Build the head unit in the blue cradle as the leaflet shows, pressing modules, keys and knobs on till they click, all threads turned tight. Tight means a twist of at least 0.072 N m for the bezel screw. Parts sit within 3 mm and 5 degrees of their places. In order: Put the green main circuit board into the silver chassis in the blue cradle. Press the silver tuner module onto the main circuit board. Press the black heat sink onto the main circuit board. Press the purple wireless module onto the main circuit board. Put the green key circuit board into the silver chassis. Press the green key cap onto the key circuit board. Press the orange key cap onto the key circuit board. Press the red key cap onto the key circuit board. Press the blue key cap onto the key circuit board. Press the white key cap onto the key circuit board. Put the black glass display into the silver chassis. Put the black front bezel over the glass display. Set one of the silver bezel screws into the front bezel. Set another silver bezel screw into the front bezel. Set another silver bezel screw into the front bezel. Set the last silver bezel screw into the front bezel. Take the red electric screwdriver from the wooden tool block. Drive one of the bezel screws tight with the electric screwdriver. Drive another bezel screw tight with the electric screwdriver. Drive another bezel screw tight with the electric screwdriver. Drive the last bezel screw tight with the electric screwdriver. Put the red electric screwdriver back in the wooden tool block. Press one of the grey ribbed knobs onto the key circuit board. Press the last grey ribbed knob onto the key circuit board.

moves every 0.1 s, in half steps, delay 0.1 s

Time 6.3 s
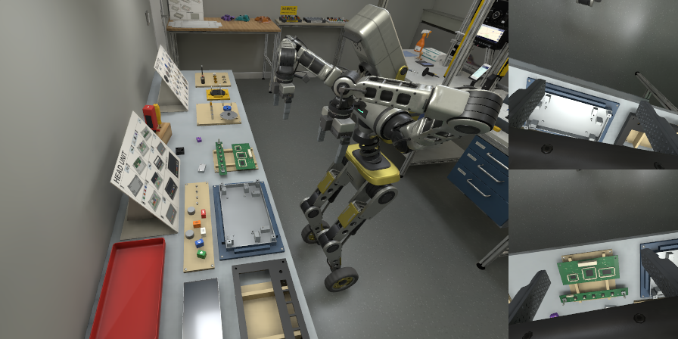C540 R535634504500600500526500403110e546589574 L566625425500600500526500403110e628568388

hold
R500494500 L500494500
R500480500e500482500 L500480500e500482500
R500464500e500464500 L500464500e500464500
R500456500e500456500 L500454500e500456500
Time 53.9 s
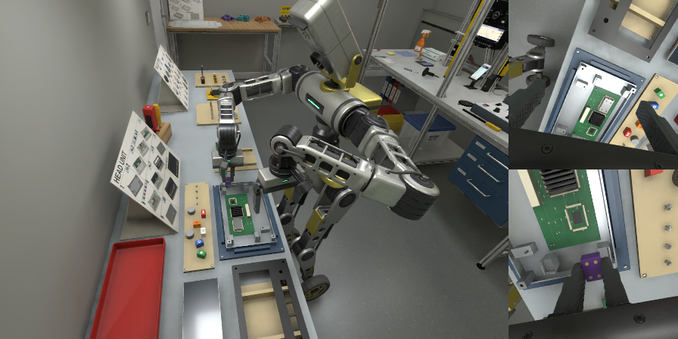C540 R485678440500600500402500482021e482623512 L523642379500600500407500464110e589599351

R519544460
R508544482498500500500
R503532495
R500514500
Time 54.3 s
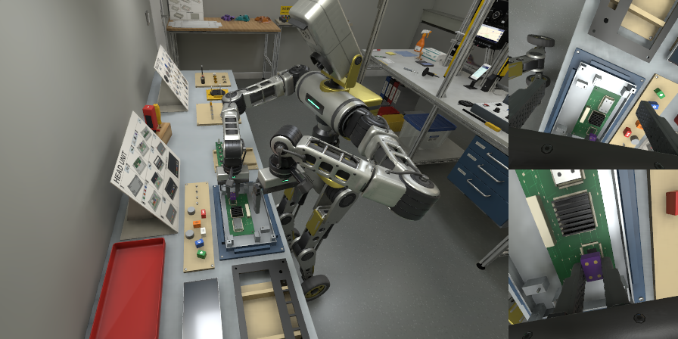C540 R489687431500600500402500482021e487627502 L523642379500600500407500464110e589599351

hold
hold
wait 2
R500508500
R500518500
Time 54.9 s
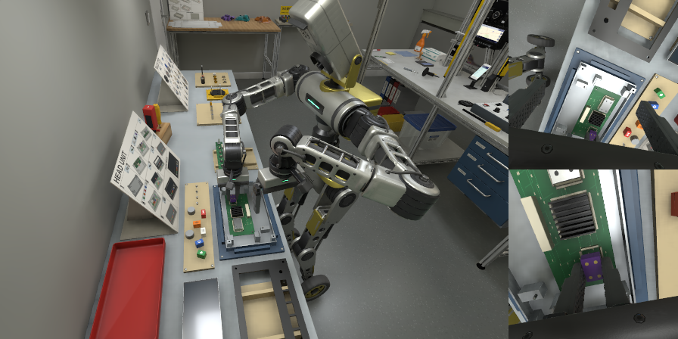C540 R489689431500600500402500482021e487628502 L523642379500600500407500464110e589599351

R500522500
R500518500
hold
hold
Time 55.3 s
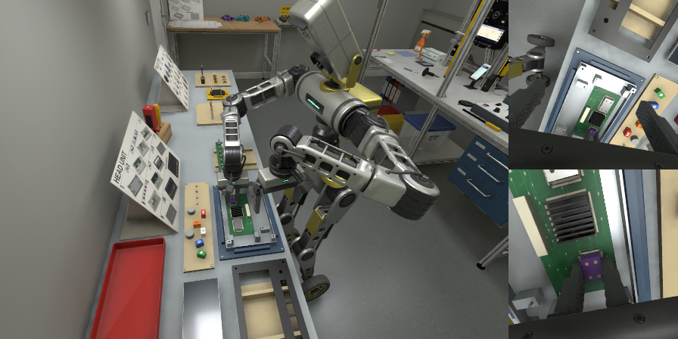C540 R489693431500600500402500482021e487630502 L523642379500600500407500464110e589599351

hold
R500512500
R500518500
R500524500
R500530500
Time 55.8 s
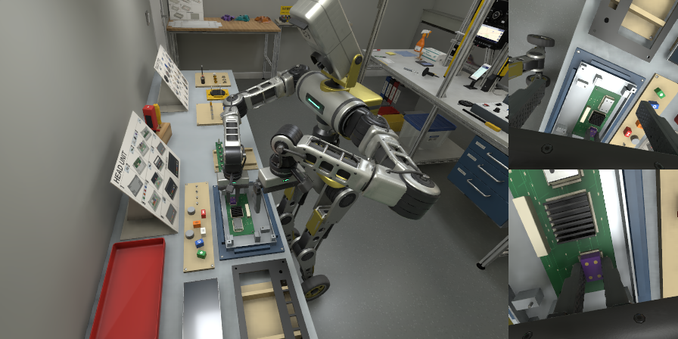C540 R489693431499600500402499482021e488630502 L524642380500600500407500464110e589599351

hold
R500526500
R500516500
R500506500
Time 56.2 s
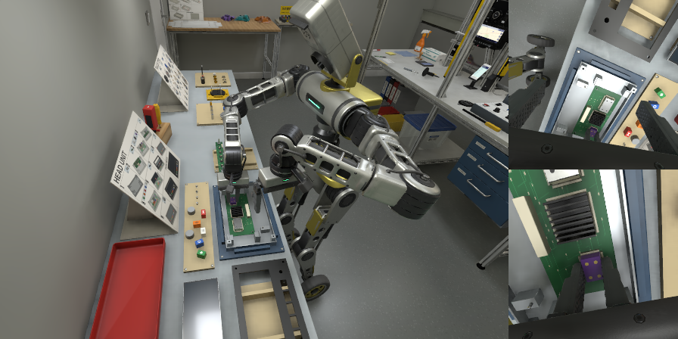C540 R489693431499600500402499482021e488630502 L524642380500600500407500464110e589599351

R500504500
hold
R500502500
hold
R500502500500500500513
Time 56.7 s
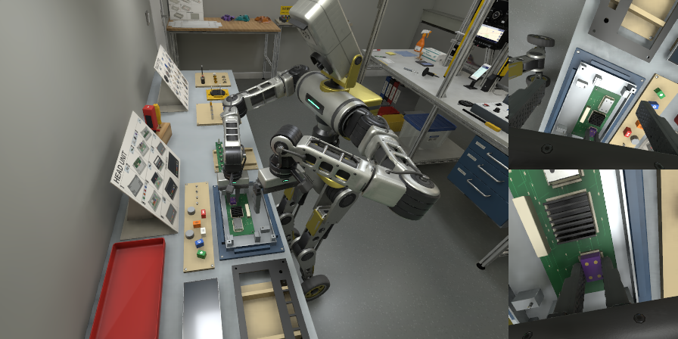C540 R489693431499600500402499482021e487630502 L523642379500600500407500464110e589599351

hold
R500502500
hold
R500496500
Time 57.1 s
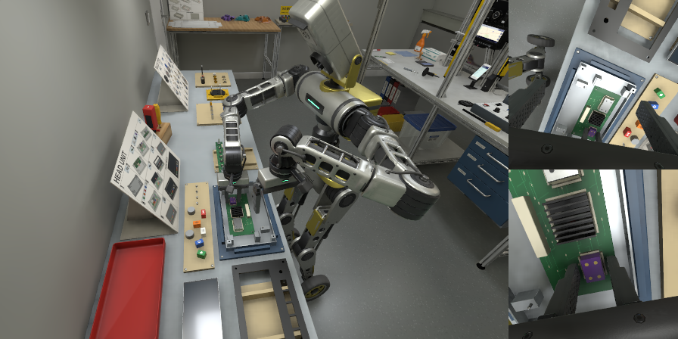C540 R489693430499600500402499482034e487630502 L523642379500600500407500464110e589599351

R499476504
R497456511
R491446535
R483446562
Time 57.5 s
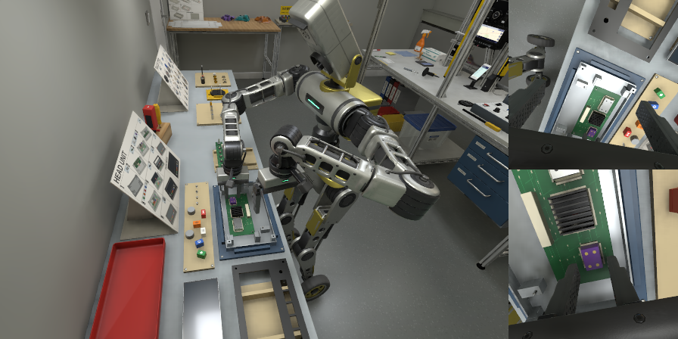C540 R489687433499600500402499482034e486628504 L523642379500600500407500464110e589599351

R478456582
R476468593
R476478599
R474484602501500498500
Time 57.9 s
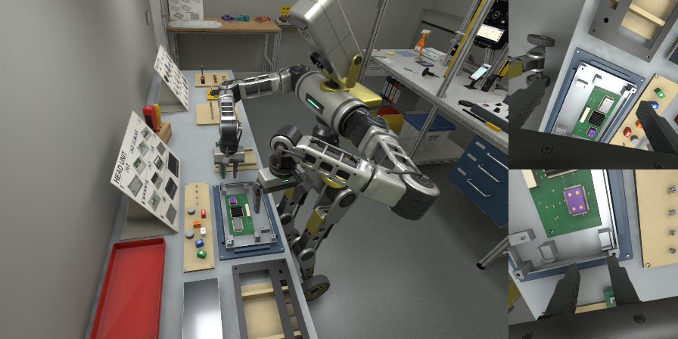C540 R484678451499600499402499482034e481623521 L523642379500600500407500464110e589599351

R473488604
R473490604
R474492606
R474492606
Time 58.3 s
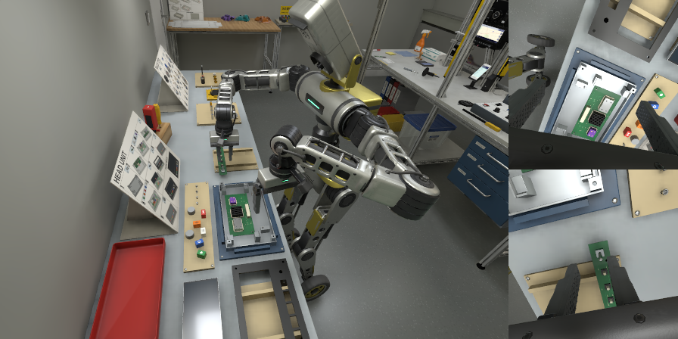C540 R477675477500600500402500482034e483620550 L523642379500600500407500464110e589599351

R473492602
R475492595
R480494575
R487496553
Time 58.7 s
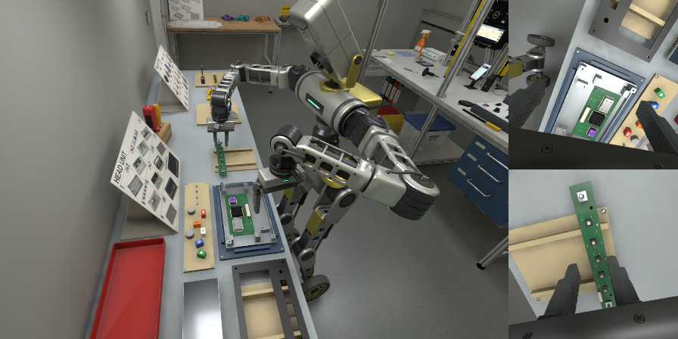C540 R472673496500600500402500482034e489618565 L523642379500600500407500464110e589599351

R492498527
hold
hold
hold
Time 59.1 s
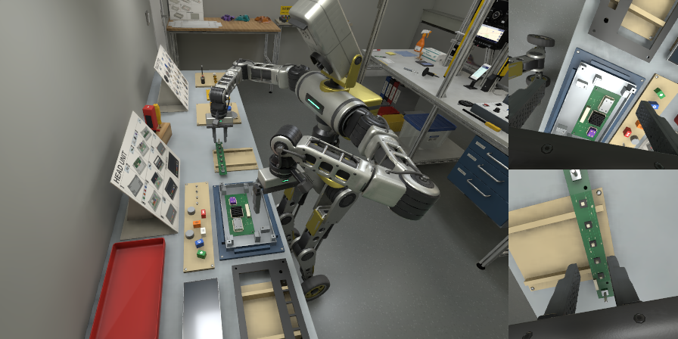C540 R471673501500600500402500482034e492617570 L523642379500600500407500464110e589599351

R500522500500500500517
R500544500
R500556500
R500558500
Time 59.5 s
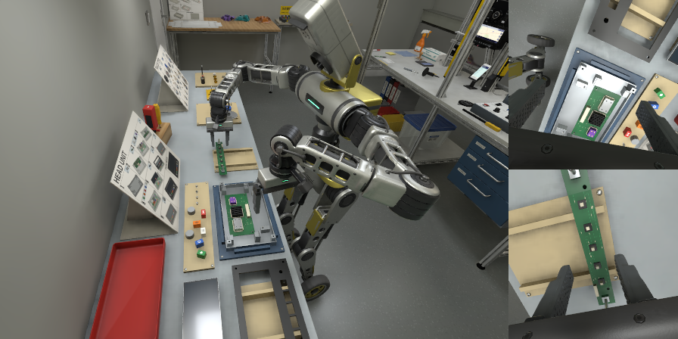C540 R471679501500600500402500482051e492618570 L523642379500600500407500464110e589599351

R500556502
R500554502
R500548500500500502500
R500538498
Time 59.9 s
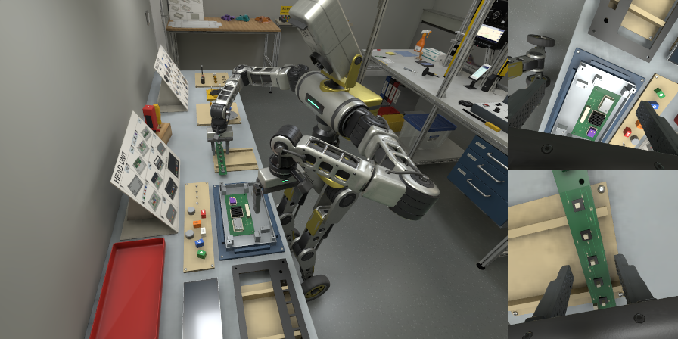C540 R471691501500600500402500482051e493623569 L523642379500600500407500464110e589599351

R500522500
R500506500
hold
hold
hold
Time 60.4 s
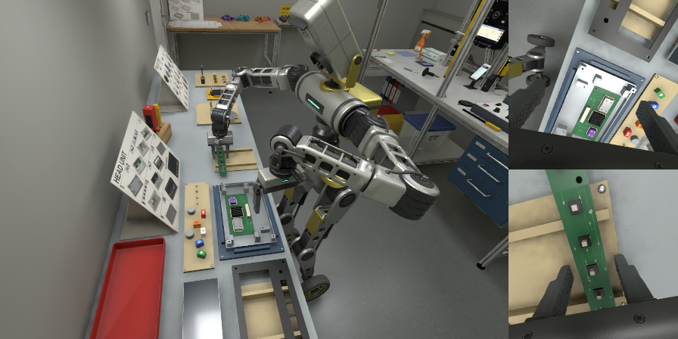C540 R471695501500600500402500482051e493625568 L523642379500600500407500464110e589599351

R500500500500500500460
R500500500500500500460
R500500500500500500460
R500500500500500500490
R502488500500500500490
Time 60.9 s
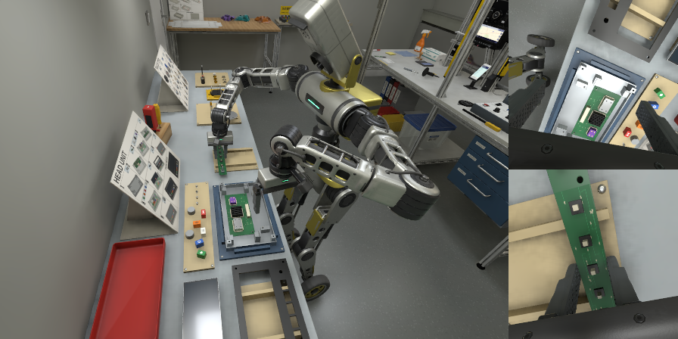C540 R471695501499600500402500482033e493625568 L523642379500600500407500464110e589599351

R501466498500500500490e497480503
R508448483
R521442460
R534446438
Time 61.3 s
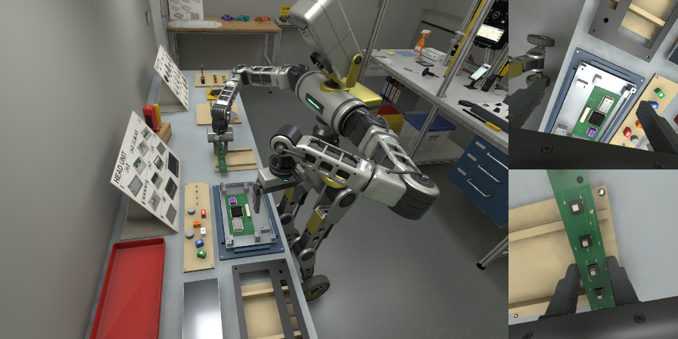C540 R472689500499600500402499482033e492622568 L523642379500600500407500464110e589599351

R541458426
R545472418
R548480413
R549484411500500498500
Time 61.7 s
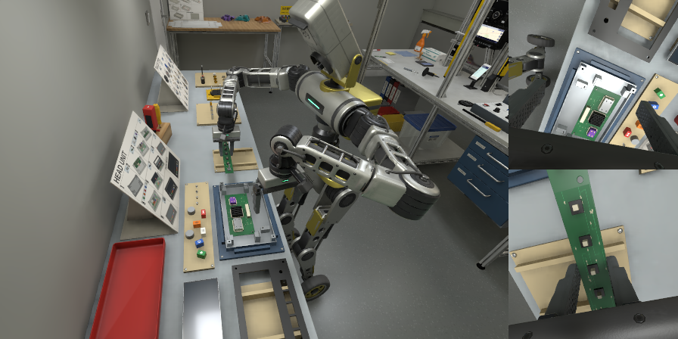C540 R480679484499600500402499482033e486622556 L523642379500600500407500464110e589599351

R549486409
R550488407
R552490406
R551494408
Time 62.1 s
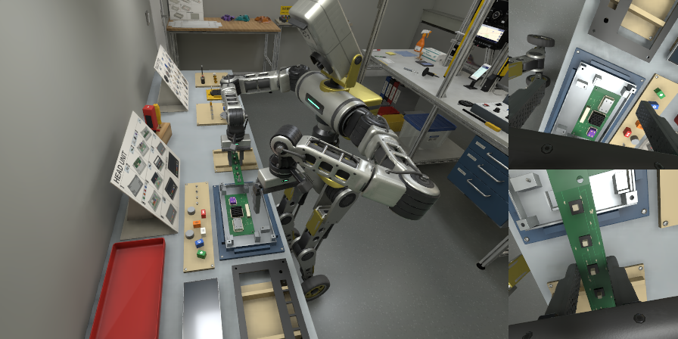C540 R492676464500600500402500482033e481624535 L523642379500600500407500464110e589599351

R551494408
R551496408
R549500409
R548508413
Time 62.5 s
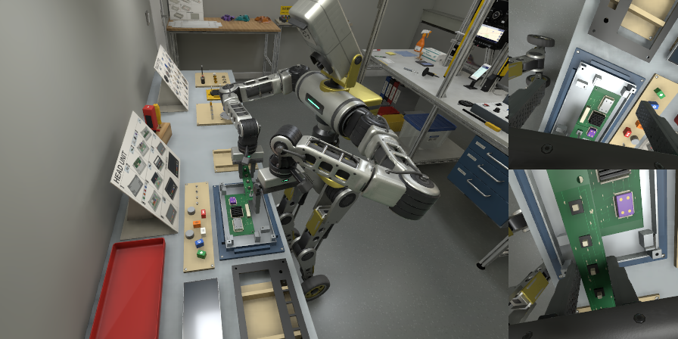C540 R503675443500600501402500482033e483624512 L523642379500600500407500464110e589599351

R545514418
R540524430
R531538445
R520544464
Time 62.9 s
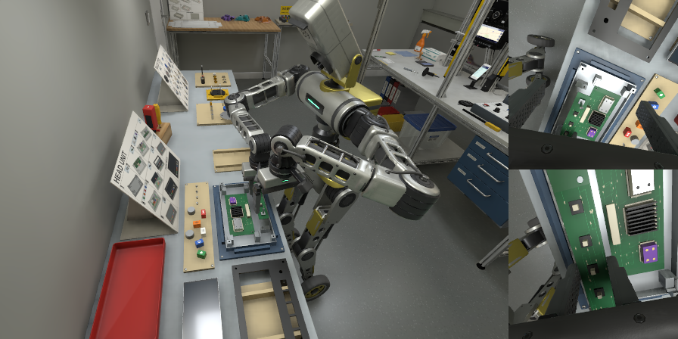C540 R514679424500600501402500482033e492627491 L523642379500600500407500464110e589599351

R508542482
R503532495
R500514500
hold
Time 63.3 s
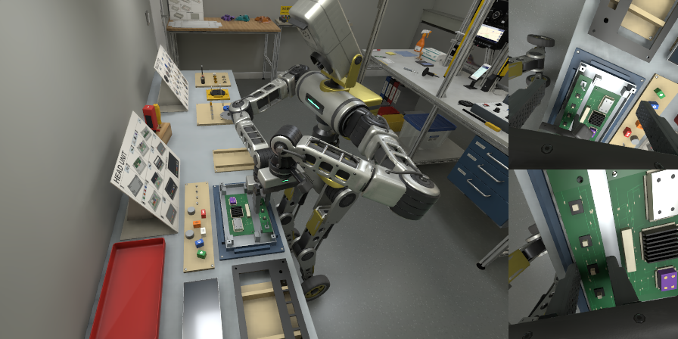C540 R516687420500600500402500482033e494630489 L523642379500600500407500464110e589599351

hold
hold
hold
R500510500
R500522500
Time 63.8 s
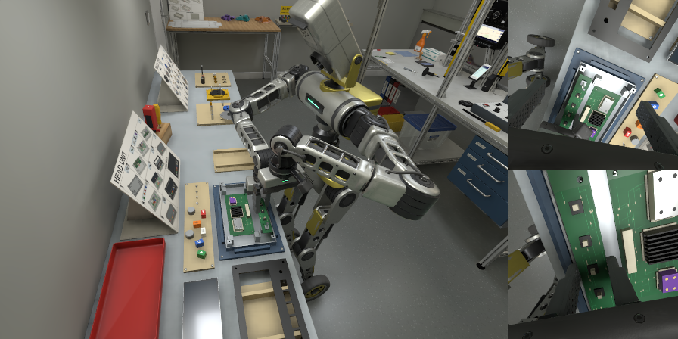C540 R516687420500600500402500482033e494630489 L523642379500600500407500464110e589599351

R500522500
R500516500
R500510500
hold
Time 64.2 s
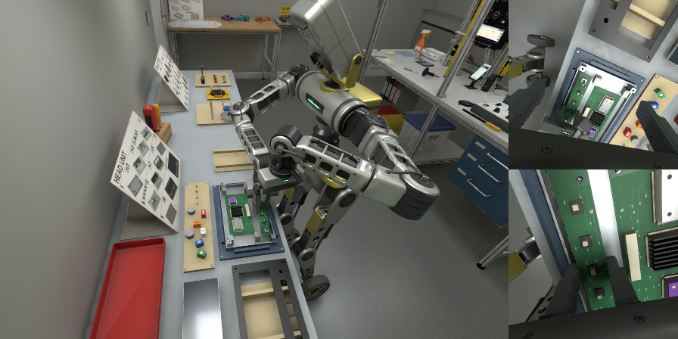C540 R516692420500600500402500482033e495631489 L523642379500600500407500464110e589599351

hold
R500502500500500500510 L500500500500500500460
R500502500500500500507 L500500500500500500460
L500500500500500500460
L500500500500500500460
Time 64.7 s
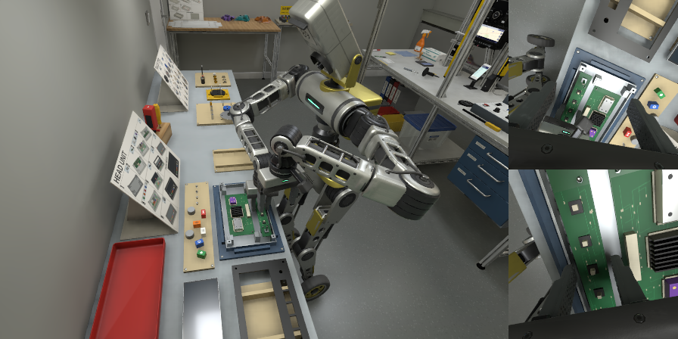C540 R516692420500600500402500482040e495632489 L523642379500600500407500464071e589599351

L500500500500500500467
hold
R498488500 L491506498500496500500
R497466505 L474516496500488500500
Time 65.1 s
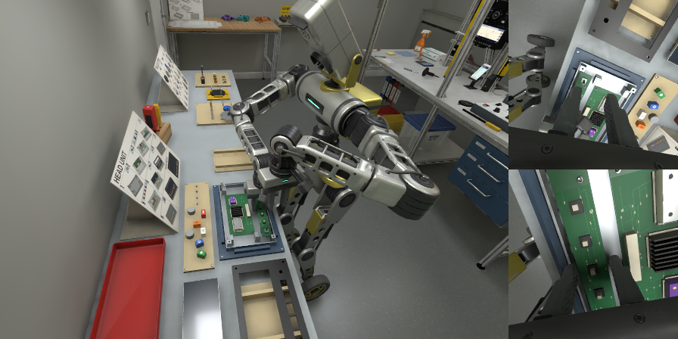C540 R516692420500600500402500482040e495632489 L523642379500600500407500464028e589599351

R490448519 L455526495500478500500
R479440540 L436536494500470500500
R468444562 L426542492500466500500
R464452575 L423546491500464500500
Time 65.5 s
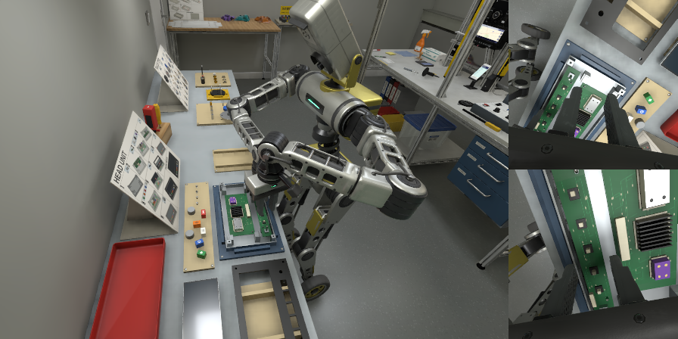C540 R513682425500600500402500482040e491627493 L514648378500600500414500450028e581600352

R461462582 L423548489500462500500
R458470587 L423546491499462502500e434506523
R455474592 L423544491499462502500
R456476594 L428542492500462502500
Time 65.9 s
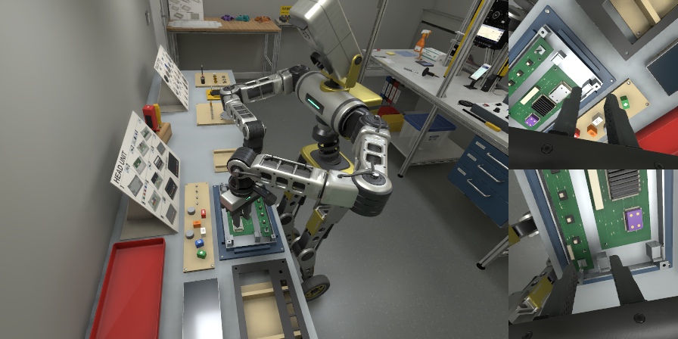C540 R505673443500600500402500482040e482623511 L497658376501600500431500427028e566602356

R454478594 L436540492500464502500
R454480594 L444536492498464500500
R455480596 L451532494498462500500
R454480594 L458532496500462502500
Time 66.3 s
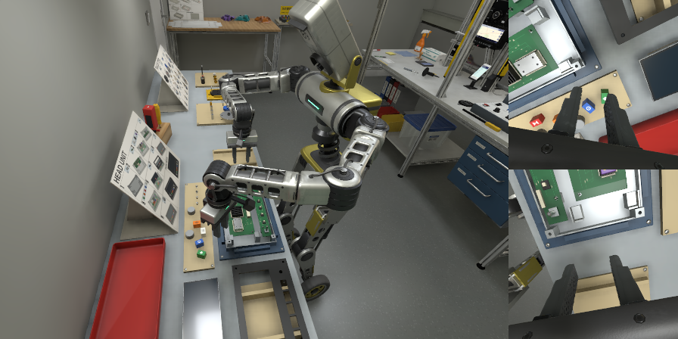C540 R493667466500600500402500482040e481619540 L481668374501600500458500409028e551607364

R454482594 L455538495500472502500
R454480594 L447554493
R455480596 L451558494
R455482596e543478586 L470552497
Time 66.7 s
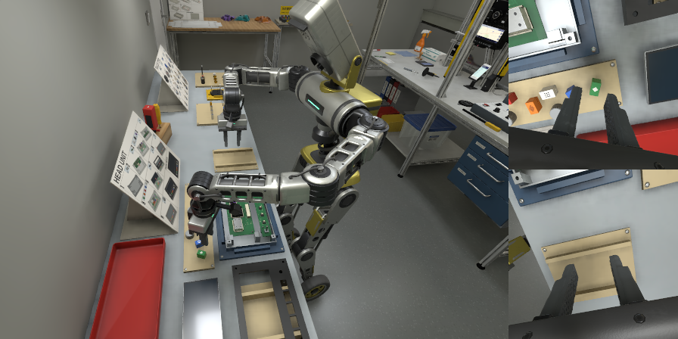C540 R485663485500600500402500482040e485617557 L472676373501600500473500404028e543612370

R456482594e545474577 L487534497
R457480590 L496516499
R462484578
R471488557
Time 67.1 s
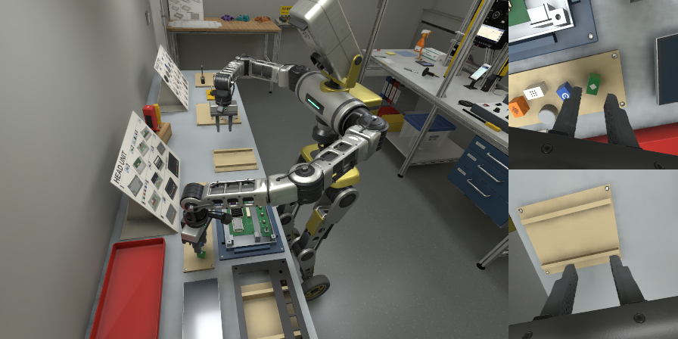C540 R475659506500600500402500482040e495612575 L468684372500600500473500404028e539616376

R484492533
R493496514 L500500498
hold
hold
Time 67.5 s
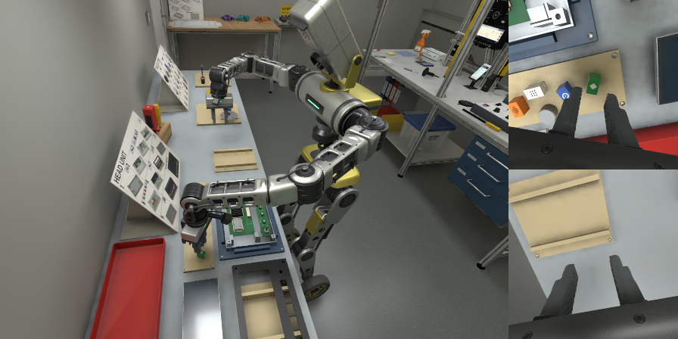C540 R470657514500600500402500482040e499611580 L468684372500600500473500404028e539616376

hold
hold
L500512502500498500500
L499524502500496500500
L498534500
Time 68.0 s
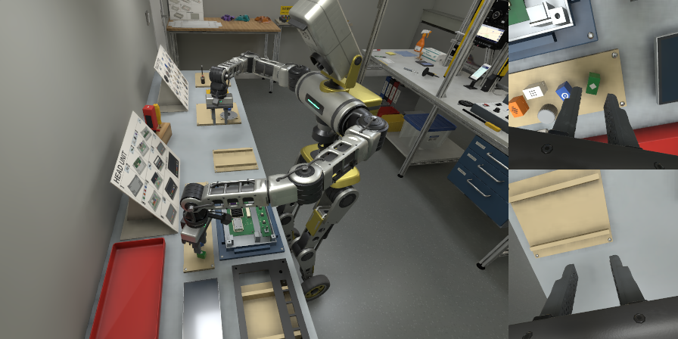C540 R470657514500600500402500482040e499611580 L468686373500600500474500404028e538618376

L498536500
L500536500
L500530500
L500518500
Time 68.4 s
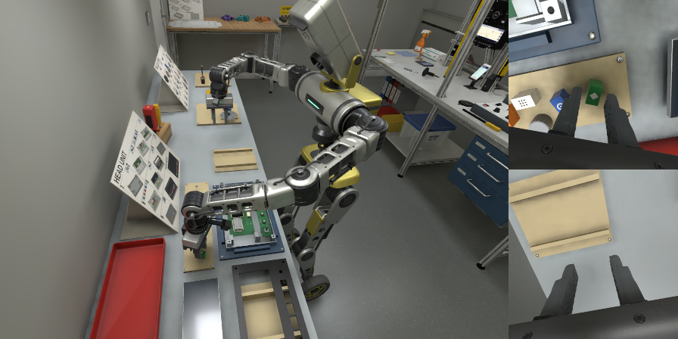C540 R470657514500600500402500482040e499611580 L468693373500600500474500403028e537621378

hold
hold
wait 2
L500500500500500500472
hold
